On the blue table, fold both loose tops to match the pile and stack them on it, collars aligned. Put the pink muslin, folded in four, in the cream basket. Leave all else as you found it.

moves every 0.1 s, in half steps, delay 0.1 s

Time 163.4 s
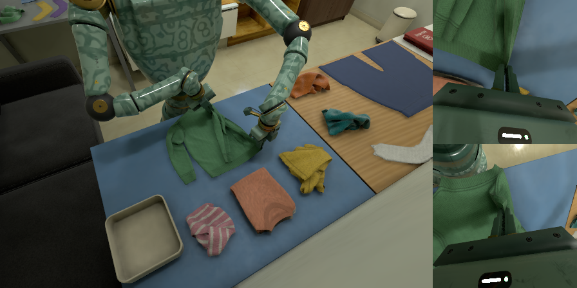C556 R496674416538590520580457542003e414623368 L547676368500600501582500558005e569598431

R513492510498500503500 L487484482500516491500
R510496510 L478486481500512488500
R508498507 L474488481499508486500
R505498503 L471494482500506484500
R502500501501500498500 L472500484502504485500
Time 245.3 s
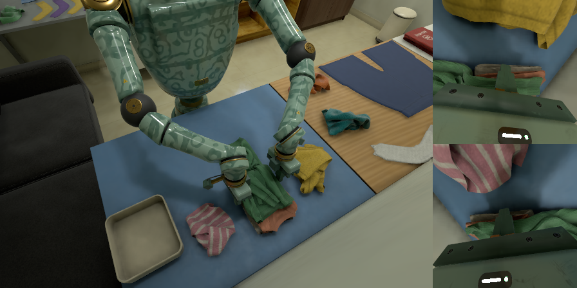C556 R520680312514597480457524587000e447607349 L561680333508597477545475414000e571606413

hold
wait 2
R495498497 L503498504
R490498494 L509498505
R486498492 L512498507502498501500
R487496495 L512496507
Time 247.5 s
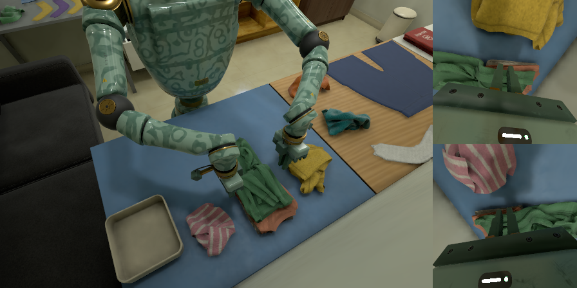C556 R512665317516598487457519588019e432603343 L561665342501598479547481414019e584600422

R471478564509498496507 L463480562504502509507
R472486567511500497500 L457486561504502509500
R475494571510500499503 L453492561504502509503
R479500571509498500500 L452498558505500507500
R482502574509498500500 L452502558505500507500
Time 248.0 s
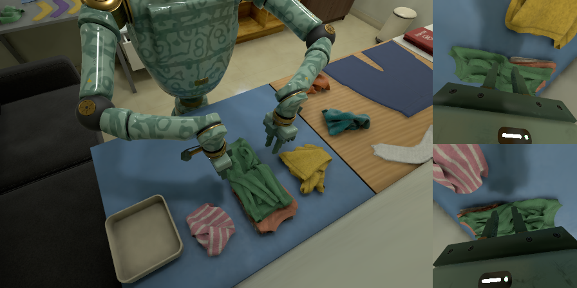C556 R504662334519598495456513589029e421603342 L550661358493598481547486413029e590599430

R487506577 L451506555506502506500
R490510577506500501504 L449510554504502505504
R493512570506500501500 L452512549504500505500
R497512560506498501500 L461512542504500505500
R498512545504498500500 L470510529
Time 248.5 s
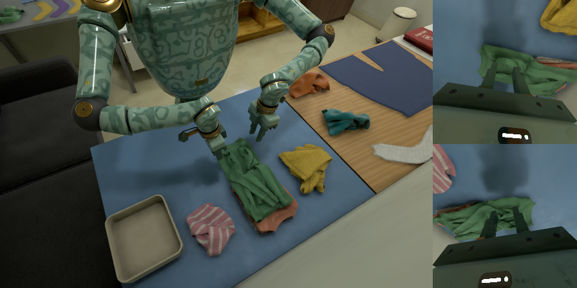C556 R502664353518598500456508589033e420606344 L537664371489598485547492412033e591602433

R500508530503500499500 L480508519501502503500
L491504509
L498500503502500501500
R500500500
hold
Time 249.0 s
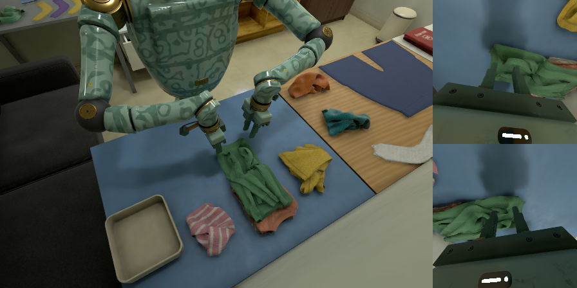C556 R502665358519598502456507589033e420607344 L534665374487598486547493412033e590603433

R499500502 L499500502
R500506509 L498506503
R502512517 L497512510498500499500
R504520523498500499500 L495520513
R503526527497500498497 L495526518497500498497
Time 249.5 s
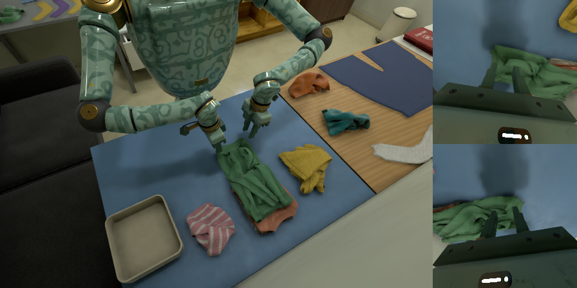C556 R502667360519598502456507589033e421609345 L533667376488598486546493412033e590604434

R503530527 L496530516
R503532524498500499500 L495532513498498499500
R502532517498500499495 L494534510498498499500
R500534512497500498500 L495534509497500498500
R501536507 L497536505
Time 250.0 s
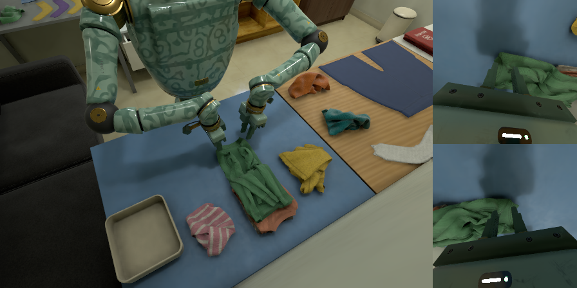C556 R503676366520598500456509589028e422615349 L532676379489598484547491412030e589610437

R500536504 L498536503
R499530502 L499528502
R497522501 L500522500
R498512499
R500504500 L500502500500500500497
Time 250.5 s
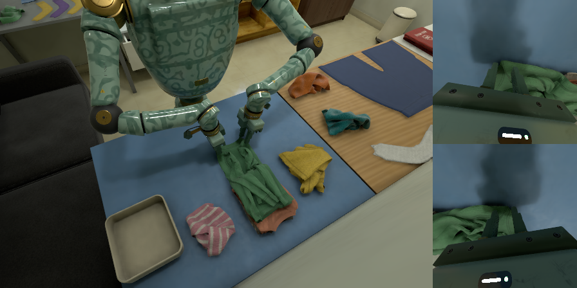C556 R502683367520598499456510589028e422618351 L532683380490598483547490412030e587613438

hold
hold
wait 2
L499500502
R500502500 L500504500
R500504500 L500506500
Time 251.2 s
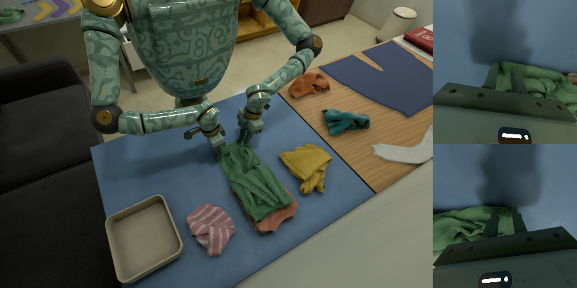C556 R503684367520598499456510589028e422618351 L532684380490598483547490412027e587613438

R502504501 L498506499
R502504501 L497504501
R500504500 L497504501
R500504500 L498504499
R500504500 L498506499
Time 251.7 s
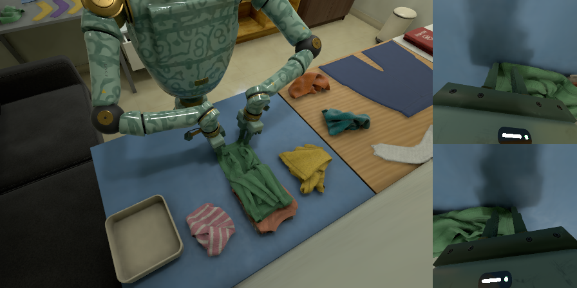C556 R503685367520598499456510589028e422619352 L532685379490598483547490412027e586614438

R500504500500500500493 L500506500499498502495
R501504498 L501506498
R503504499500500500497 L501504498500500500494
L501504498
R501502498500500500494 L501506498500500500495
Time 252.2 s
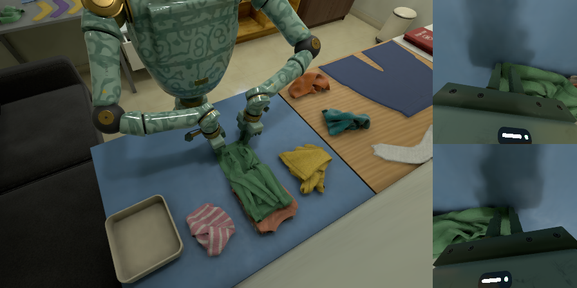C556 R503686367520598499456510589018e422619352 L532686379489598483547490412017e586614438

R501504498 L501504498
R501504498500500500496 L501504498500500500496
R501504498
R501504498502500501495 L502506497501500498495
R502504497502500501495 L504506497501500498495
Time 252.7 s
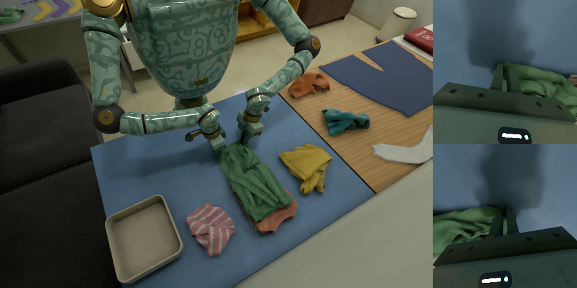C556 R503686366520598499456510589003e423619352 L532686378489598482547489412004e586614438

R502506497 L504504497
L504504497
hold
hold
R501498498 L503498499502500501500
R501490498 L503490499
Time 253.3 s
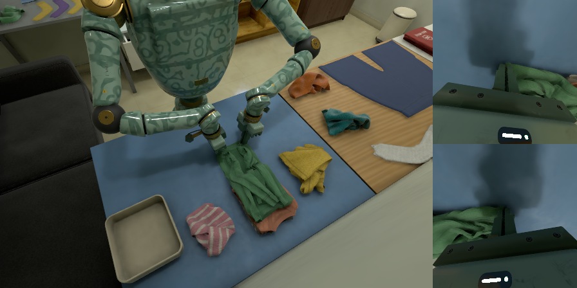C556 R504686366520598499456510589003e423619352 L532686378490598483547489412003e586614438

R502474497502500501500 L504474497502500501500
R503458495503500502500 L502458497503502502500
R502448492 L503448495503502502500
R503444490503500504500 L504444493503502502500
R507438488503500502500 L506440490504500500500
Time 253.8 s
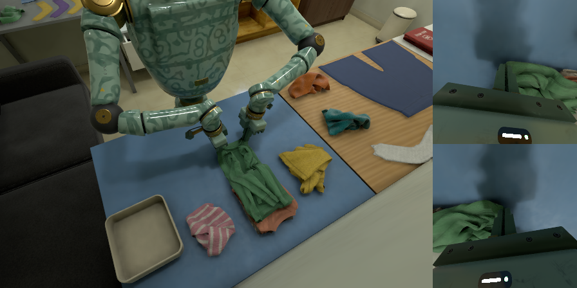C556 R504677364519598501456508589003e424613348 L533677377488598485547492412003e589608436

R509438484503500502500 L508440486504500500500
R508440482 L508440482503500502500
R509442480502500501500 L509440480
R513442477503500502500 L513442477502502501500
R514444476 L514446476503502502500
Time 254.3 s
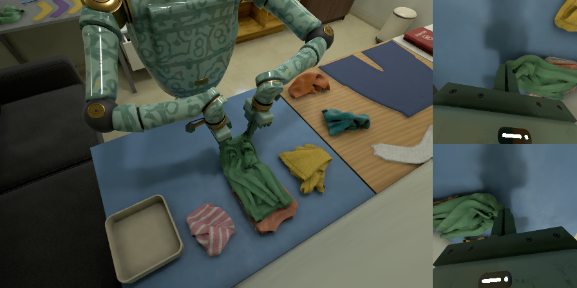C556 R507661359518598503456505589003e426604343 L535661372487598488547495412003e591599431

R513448473 L514448471502500501500
R515450469 L513450468
R517450466498500499500 L516452463499500497500
R519452462 L520454461497500496500
R522456457497500498500 L522458457
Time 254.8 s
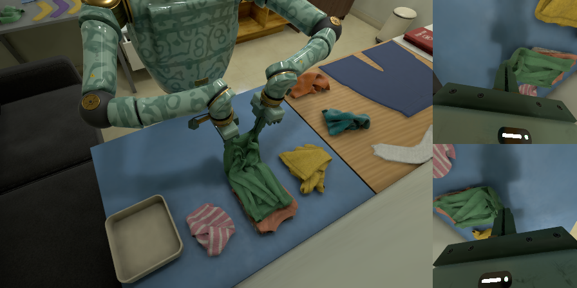C556 R511647351517598503455505589003e430595340 L539647363487598488546496411003e591591426

R522464455497502498500 L522464455497500498500
R522472453495502497500 L523470451495498497500
R524474449493502496500 L524476449492498498500
R526480446491502495500 L526480446490498497500
R529484443490502494500 L529484443490498494500
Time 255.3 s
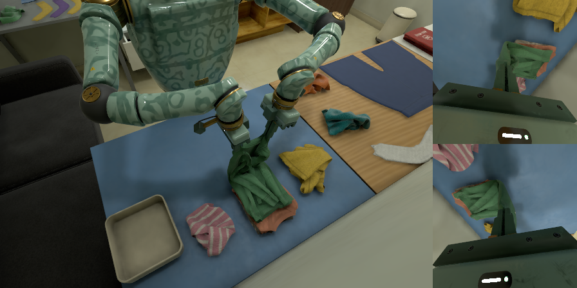C556 R517639338519598499457509590003e435590339 L546639351489598484547491412003e588587421

R529490443490502494500 L528490442490498494500
R527496444490502494500 L528496442490498494500
R527508444488502493500 L528506442488498493500
R527516444487502495500 L527516444485498494500
R527522447487502495500 L526524446485496494500
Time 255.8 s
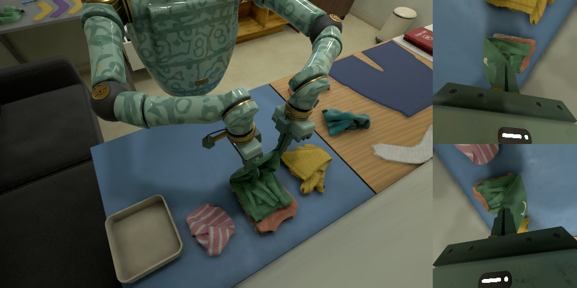C556 R525639323524597490459520589003e441591341 L553638335494597475547481414003e583588415

R527526447486504492500 L526528446486496492500
R524532449486504492500 L524532449486498492500
R522536453486502492500 L522534453486498492500
R522540457486502492500 L522538457485496494500
R521544462486502492500 L521542459485496494500
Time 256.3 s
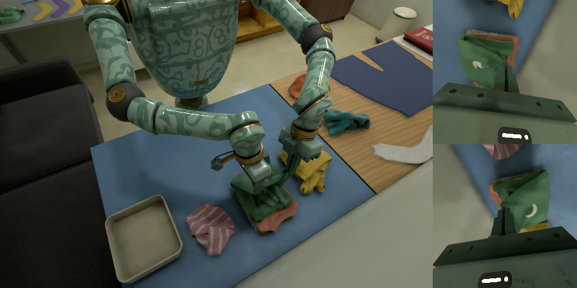C556 R532647309529593478462532587003e447595344 L560647322500593464548468418003e576593411

R519548462486502492500 L519546462487498495500
R518550464486502492500 L515550465488498493500
R516552472487504495500 L515550469486498492500
R514552476489504496500 L513552473488498493500
R511550481490502494500 L512548479489498496500
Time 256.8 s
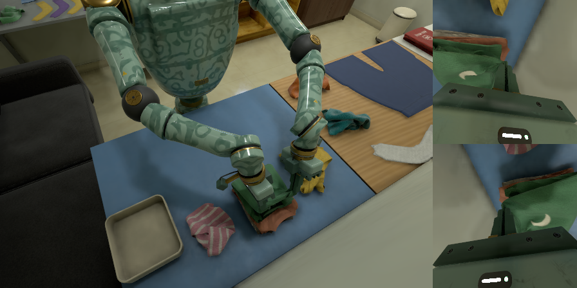C556 R536660300533589468466543584003e454600349 L565660312506589454547457423003e568599408

R509544484490500494500 L509544484491498495500
R506532490493500496500 L504532489493498496500
R503520495497502498500 L501520494495498497500
R501508498 L501510498
R500502500498500499500
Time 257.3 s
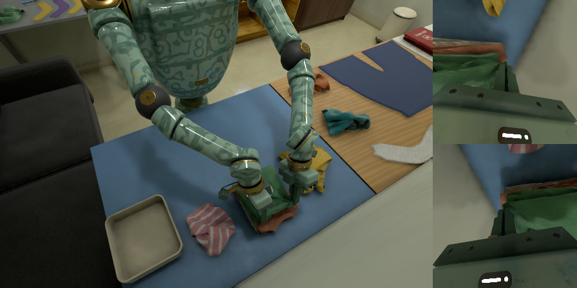C556 R538668296536586462468549581003e458603353 L567669309509586449547451427003e564603406

hold
L499498502
R499500502
hold
hold
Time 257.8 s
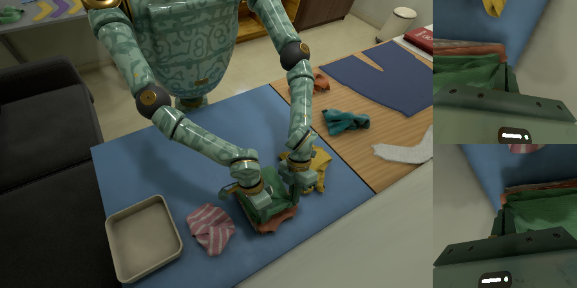C556 R538669296536585462468549581003e458603353 L567669309510586449547451427003e564603407

hold
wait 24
R500502500497500498500 L500502500495500497500
R500506500493502496509 L500506500490500497509
R501506498491502495500 L501504498490500497500
R505500496491502495518 L503500495490498497510
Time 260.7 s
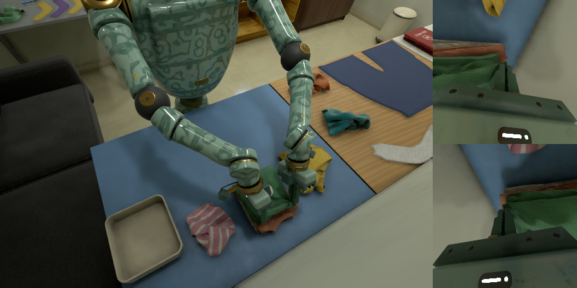C556 R538670296537583459470552580011e456604352 L567670309511583446547447429012e565604408

R504496493491502495500 L503496490491498495500
R506494490490502494503 L504494489491498495503
R506494485487502495500 L506492485488498493500
R510492483483502493500 L509492484484498491500
R507486488488502493500 L509488489488498493500
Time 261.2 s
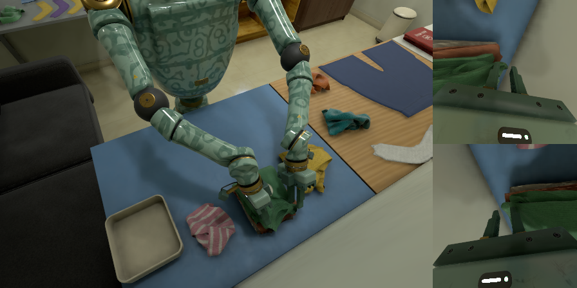C556 R540669293540577451474561575023e456605353 L568669306516577438545439435024e565605408

R505478496493502496500 L506478494492498498500
R503462499 L504462500
R505454503498500499500 L504454505498500499500e528480507
R504468505 L504468505
R501486503
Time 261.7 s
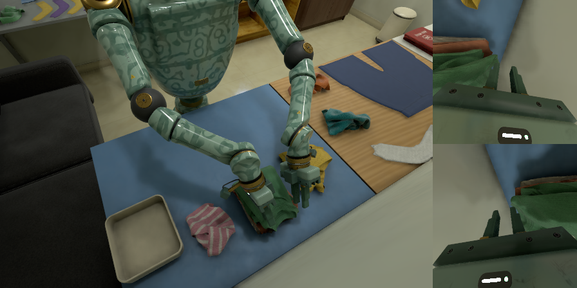C556 R542661292542573446476566571023e454603351 L570661305518573434544434439024e569602410

hold
hold
hold
hold
R497494505502500501500 L496492507502500501500
R492486510505498503500 L494486515505500503500
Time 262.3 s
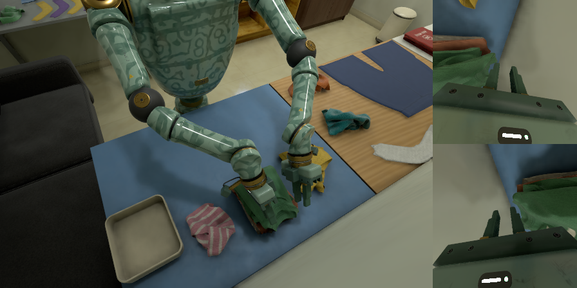C556 R541660293542573447476566572023e453603350 L570660305518573434544434439024e570602410

R484472516510498506500 L492474527511502504500
R475462525517496507500 L489464537517502507500
R466456532520496509500e463474472 L486456550522502510500
R459454537523496513500 L486454558524504511500
R453456540524496515500 L489456565526504510500
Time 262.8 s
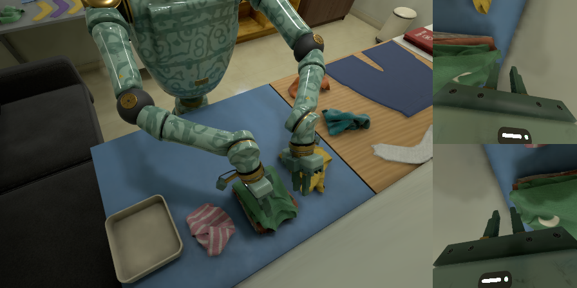C556 R535652298538582457471555579023e445598345 L567652314513582445547446430024e578597414

R447460542524496518500 L493458567530504508500
R439464540523496520500 L495464571531504506500
R436468538522496522500 L497468571531504506500
R438472537521496521500 L502472567528504507500
R445476533520496518500 L505476562525504505500
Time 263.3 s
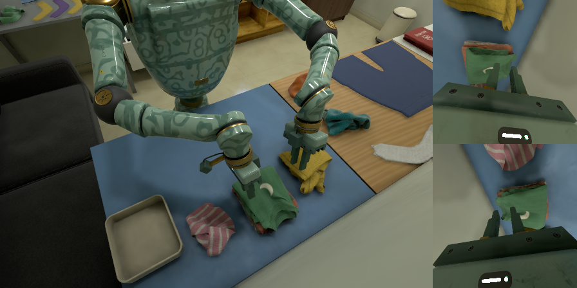C556 R521642308525594476461532586023e436592340 L565642332505594466547468418024e585590419

R457484524516498513500 L504484546519502503500
R472492514510498508500 L502492529512502502500
hold
R496498503 L500498504
R499498502
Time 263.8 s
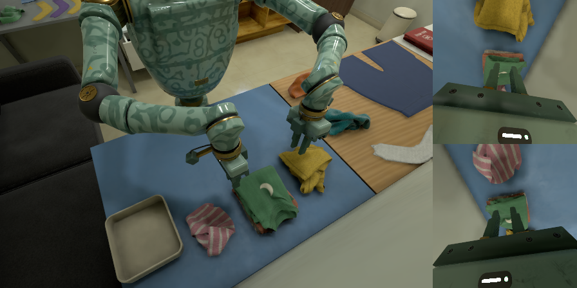C556 R513639312518597485457521588023e433590339 L566639340502597477546479414024e588587420

hold
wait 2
R503504502502500501503 L495502497501500503503
R510508503503500499509 L489508491500500504509
R517518503506500497500 L480518482501500507500
R524526502510500494508 L473526474501500510508
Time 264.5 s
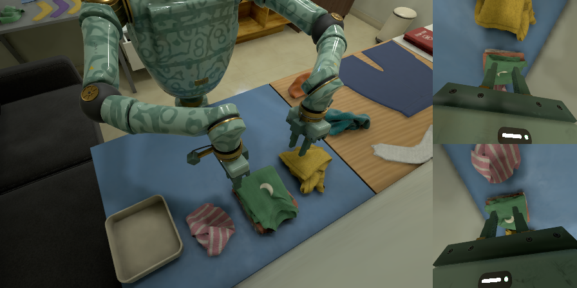C556 R514640313518597487457520588032e435591339 L564640339500597478547480414033e586588418

R530536503513500493500 L468534471502500513500
R534540505513498493508 L466540470501502514508
R533544507513498493500 L468544471500502516500
R530546508513498493500 L471544475500502516500
R528548507510500494500 L475548479500500512500
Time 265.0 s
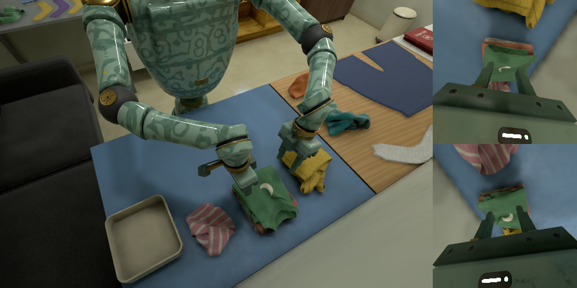C556 R522651314523597499457511589048e444597343 L556651331487597480548488413049e576595412

R524550506507500495500 L480550482501500507500
R519550506 L485548485500500504500
R515544506501500498500 L490542490
R511530504 L494532494499500502500
R507518504 L497520498
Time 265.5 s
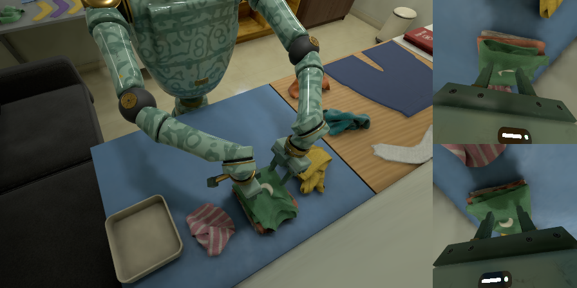C556 R528664315526596504457508590048e451601348 L552664327482596481548492413049e568600408

R502508501
R500502500500500500500
hold
hold
hold
